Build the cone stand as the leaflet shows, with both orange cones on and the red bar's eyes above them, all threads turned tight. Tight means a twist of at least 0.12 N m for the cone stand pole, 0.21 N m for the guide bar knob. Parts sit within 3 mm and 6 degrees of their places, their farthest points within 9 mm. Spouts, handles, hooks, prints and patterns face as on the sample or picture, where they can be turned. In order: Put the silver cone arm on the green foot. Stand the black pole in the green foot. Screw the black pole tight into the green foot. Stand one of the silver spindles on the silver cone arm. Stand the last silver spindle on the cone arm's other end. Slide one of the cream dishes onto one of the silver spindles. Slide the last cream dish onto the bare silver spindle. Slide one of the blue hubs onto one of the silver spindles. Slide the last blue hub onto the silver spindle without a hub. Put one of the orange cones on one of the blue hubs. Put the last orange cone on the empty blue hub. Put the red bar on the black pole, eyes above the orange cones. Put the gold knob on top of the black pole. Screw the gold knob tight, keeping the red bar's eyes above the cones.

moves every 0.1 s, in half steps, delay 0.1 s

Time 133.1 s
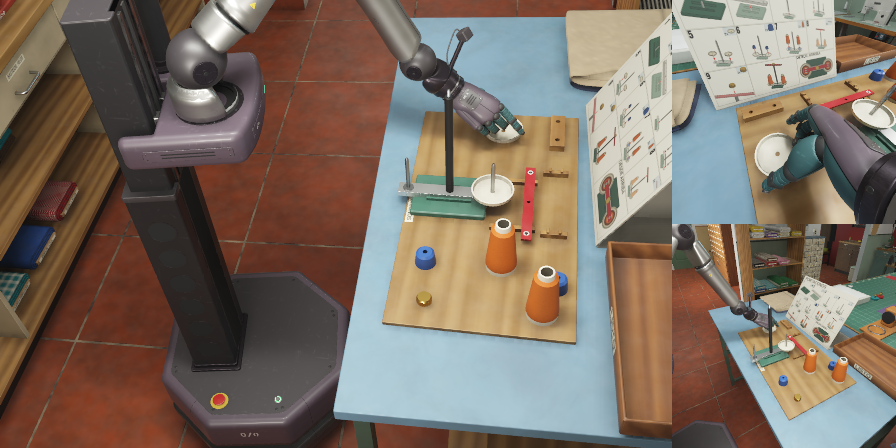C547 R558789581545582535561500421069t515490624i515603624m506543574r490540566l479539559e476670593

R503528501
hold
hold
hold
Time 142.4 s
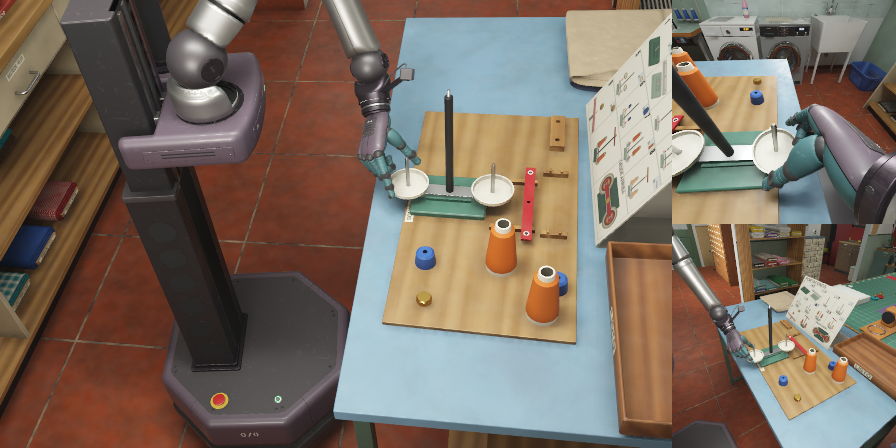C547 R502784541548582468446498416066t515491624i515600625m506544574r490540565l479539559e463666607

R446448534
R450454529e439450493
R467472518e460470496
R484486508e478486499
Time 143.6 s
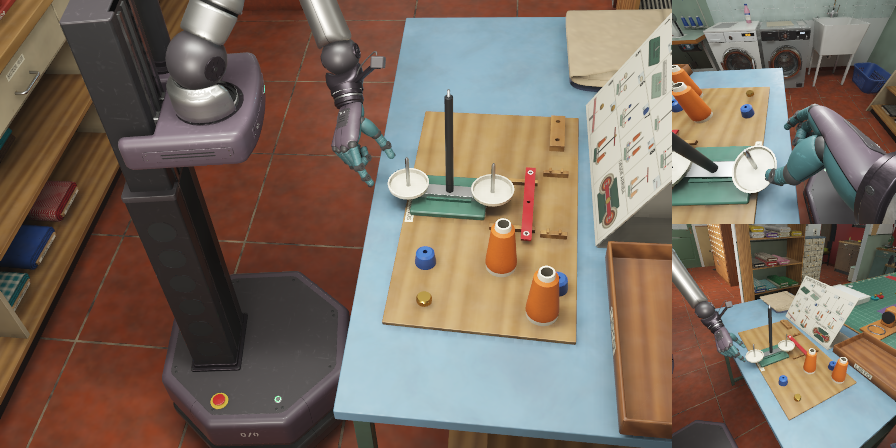C547 R491776536552579469450499413049t515504624i515590626m506544574r490540566l478539559e452657608

R487500430499494494500t500507500i500494500m500500499r500501499l501500499e514586571
R497498453500496496500t500501500i500499500m500499500r500501500l501500500e510574555
R501504460t501506500i501494500m500499499e506596567
R502504461498498497500t500502500i500497500m500500501r500500501e488654599
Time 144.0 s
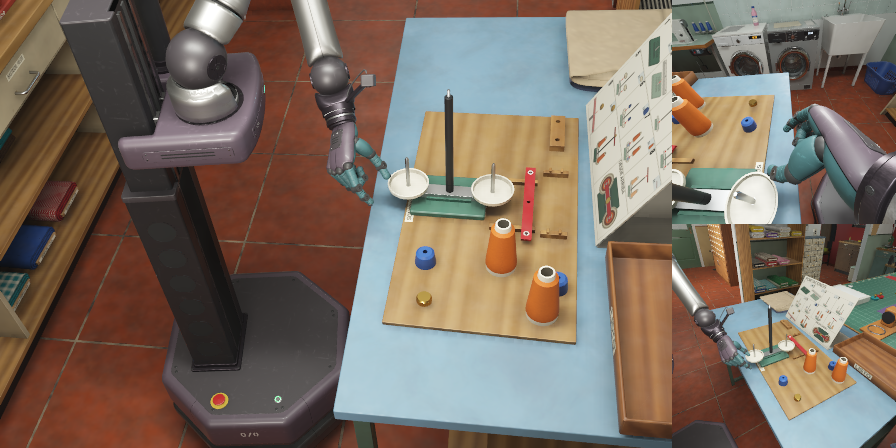C547 R489776524557577470454500411040t515509624i515585626m506544574r490541565l479539559e455672621

R501500464t500503500i500497500m500501500e478684601
R503496467498498497500t500499500i499500500m500500501e477676578
R505496466498496497500t500504500i500496500m500500499r500500499e491640543
R511498460499496494500t500499500i500501500m500499500r500499500e509616515
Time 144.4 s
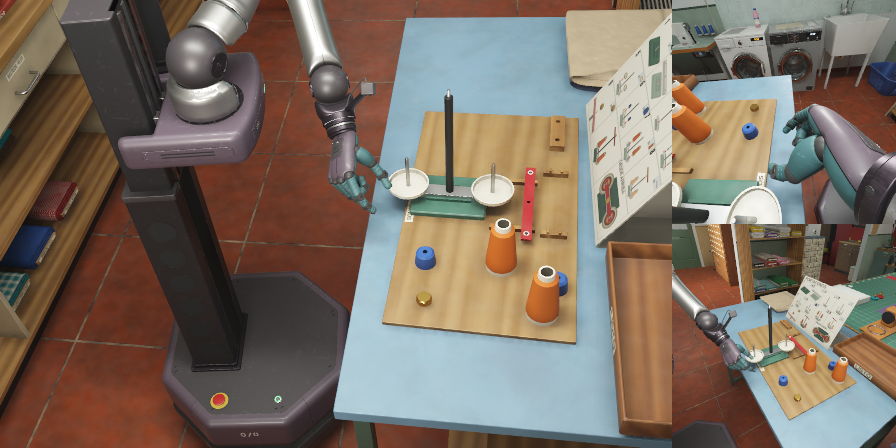C547 R490776518558576470454500411037t515511624i515582626m506544574r490540566l479539559e453698636

R527502436497492492500t500499500i500501500r500500501
R543504410496490490500t500498500m500500501r500500501
R553510399495488489500
R553516404496488490500
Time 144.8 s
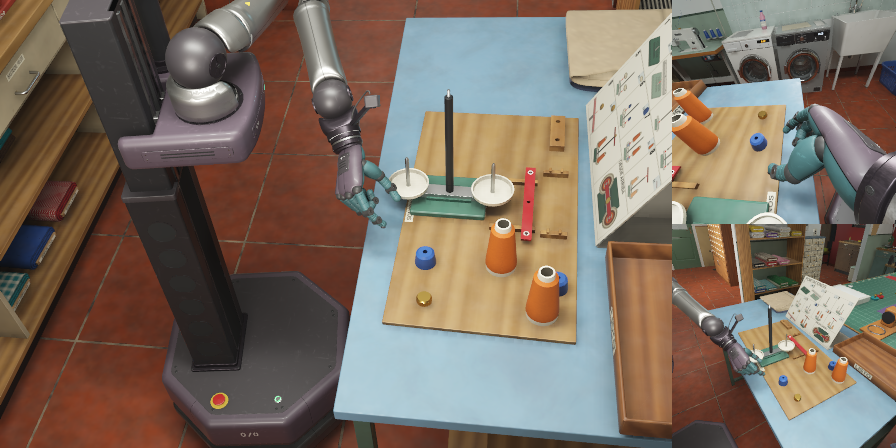C547 R495777507563572471458500409037t515511624i515582626m506543574r490540566l479539559e457722635

R543532429497492492500
R532542457
R518538479
hold
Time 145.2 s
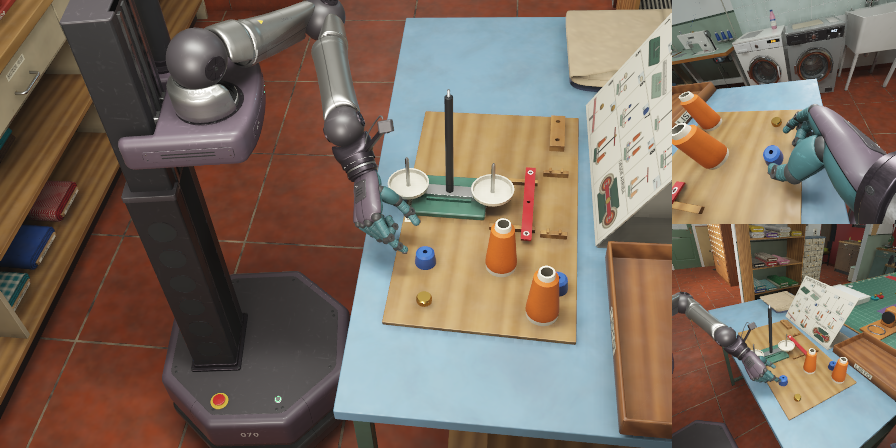C547 R503782497567570473462501407037t515511624i515582626m506544575r490540566l479539559e466742625

hold
R498502497
hold
hold
R506514494t500502500i500499500e507498496
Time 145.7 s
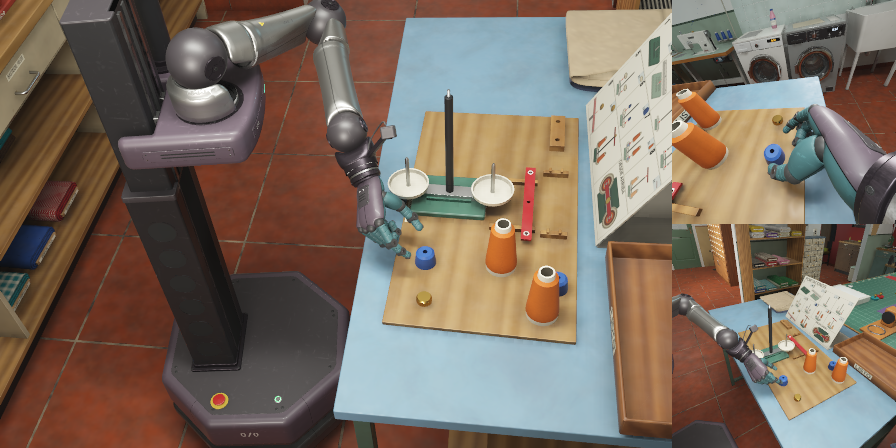C547 R503784496567569473462501408037t515511624i515582626m506544575r490540566l479539559e466744623

R514526492t501507500i501494500m500500498r500500498l500500499e509502492
R519536488t500502500i500499500m500500499r500500499l499500500e510510486
R519538488498500501500t500506500i500494500m500500499r500500499l500500499e512504485
R515534491t500501500i500497500m500500501r500500501l500500501e511502488
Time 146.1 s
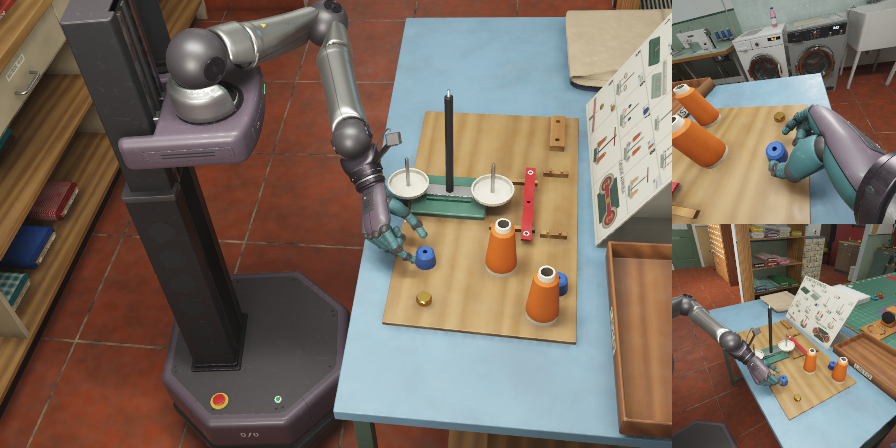C547 R506789495567570473462500408032t515515624i515579626m506544573r490540565l478539559e468745622

R512528493t500506499i501493499m500500499r500500499l501500499e510500489
R508516495t500499500i500502500m500500501r500500501l500500501e506502494
Re502502496
hold
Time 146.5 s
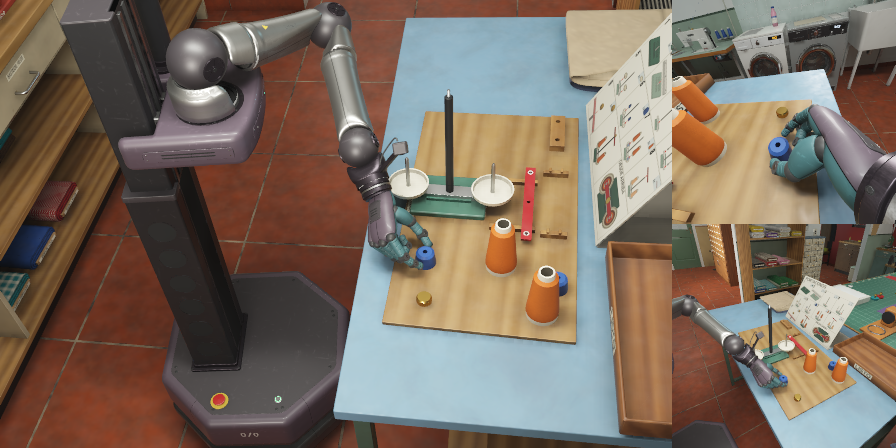C547 R508792494566570472462500408028t515517624i515577626m506543574r490540566l479539560e469745620

Rt500498500i500501500
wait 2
Rt500505500i500495500
hold
Rt500505500i500495500
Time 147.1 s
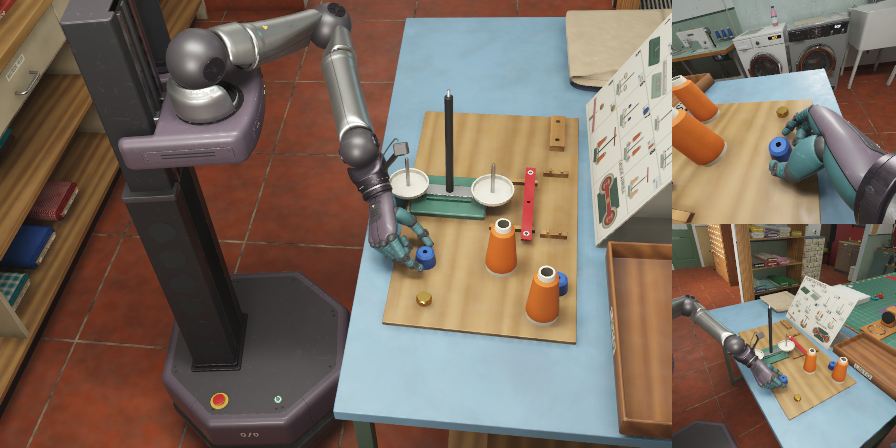C547 R508793494566570472462500408026t515519624i515575626m506543574r490540566l478539560e469745620

Rt500504500i500494500
Rt500504500i500494500
Rt500504500i500494500
Rt500501500i500498500
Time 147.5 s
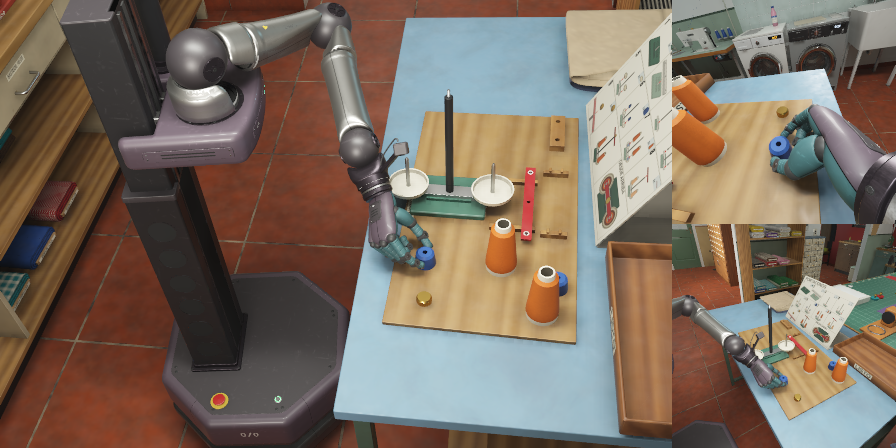C547 R508792494566570472462500408020t515522625i515570626m506543574r490540566l478539560e469745620

Rt500505499i500493498m500500499r500500499l501500499
Rt500510498i501489497m500500497r500500497l501500497
Rt501513497i502487496
Rt501513497i502488497m500500497r500500497l501500497
Rt501514497i501488497m500500497r500500497l501500497
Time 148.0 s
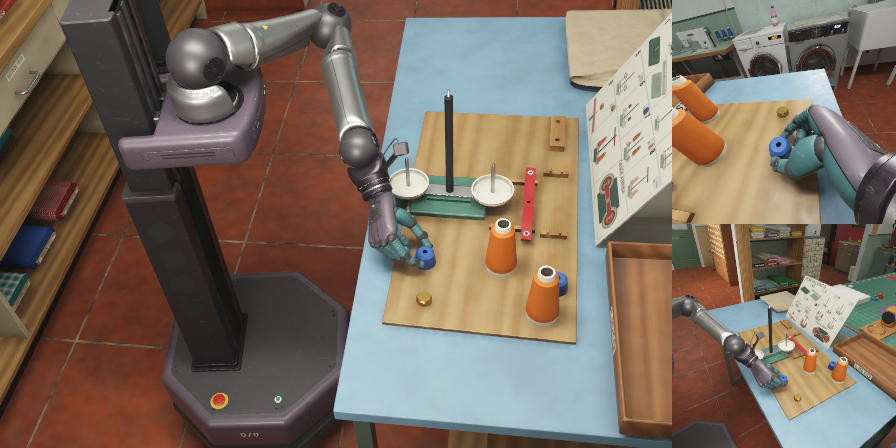C547 R508792494566570472462500408019t515522624i515568625m506544572r490540564l479539558e469745620

Rm500500497r500500497
Ri501487497m500500497r500500497l500500498
Rm500500497r500500497l500500498
hold
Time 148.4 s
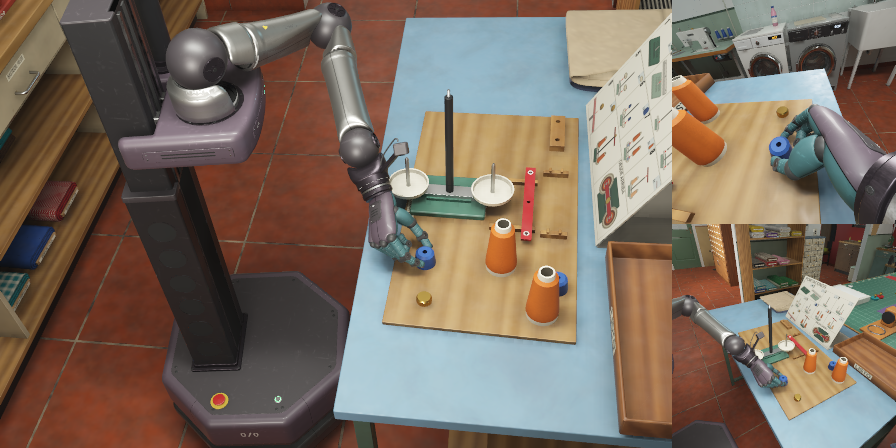C547 R508792494566570472462500408019t515522624i515568625m506544568r490540560l479539554e469745620

R497496499m500500497r500501498l500501498
R498480501
R497460507
R496442531500504500500m500501498r499501499l500501499
R491434557502506499500
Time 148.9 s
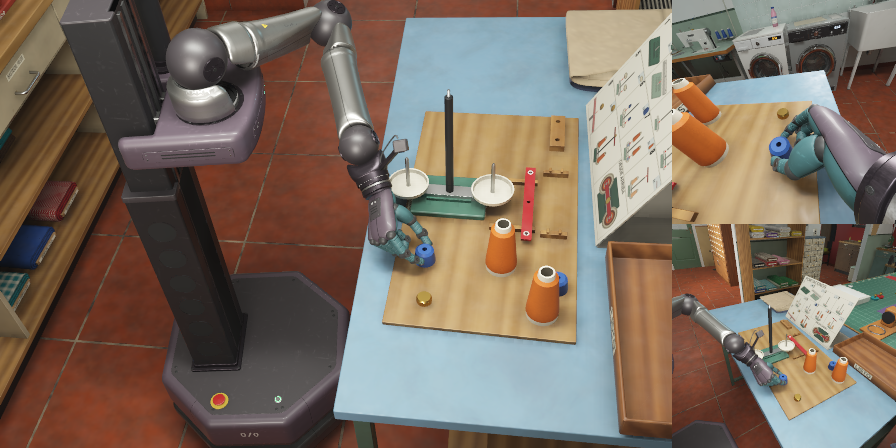C547 R508789495566570472462500408019t515522624i515568625m506544565r490540558l479540552e470739622

R490436575502508499500
R489444577500508500500r500501499l500501499
R490450575500508500500
R490454572500508500500
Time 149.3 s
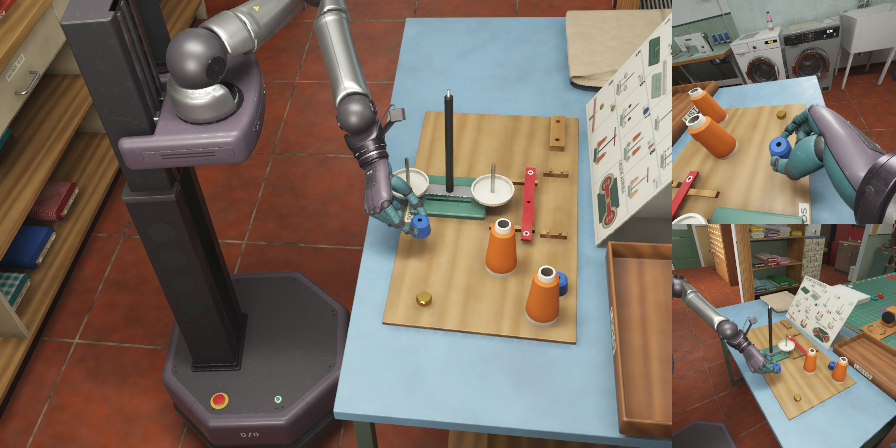C547 R507779505565570470458500409019t515522624i515568625m506545563r490541557l478541551e466719629

R493456568500508500500r500502499e471262442
R494456567499508498500e468274414
R495456564499506498500
R493450572499506498500
